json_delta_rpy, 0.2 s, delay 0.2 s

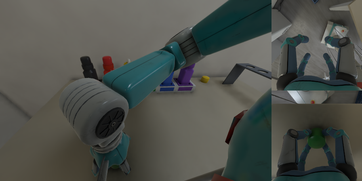R 249 -61 25, 2 0 -100, 99 16 2, 38, tips 0 -26 122, 26 0 122, 0 26 123, -26 0 122. L 279 439 249, -3 0 -100, 86 -51 -2, 54, tips 0 34 123, 34 0 123, 0 -33 123, -34 0 123. Base. Head -38 38. Camera 144 -53 336, 62 -49 -62, -62 -79 0

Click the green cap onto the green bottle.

{"right": {"position": {"x": 6.2, "y": -8.0, "z": 28.4}, "grip": 0.17, "thumb": {"thumb_x": 0.0, "thumb_y": 4.0, "thumb_z": -4.0}, "index": {"index_x": -5.0, "index_y": 0.0, "index_z": -6.0}, "middle": {"middle_x": 0.0, "middle_y": -6.0, "middle_z": -7.0}, "ring": {"ring_x": 6.1, "ring_y": 0.0, "ring_z": -7.1}}}
